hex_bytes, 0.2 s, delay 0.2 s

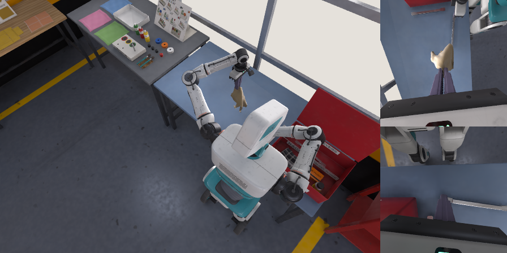R 316 1473 629, 1 100 1, -56 -1 83, 0. L 206 1148 911, 1 100 0, -71 1 -70, 5. Base. Camera 1489, -7 87 48, 100 8 0

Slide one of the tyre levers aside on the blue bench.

8AB7CC7FF7F28177A6FFF800800800800800800FFF800800800
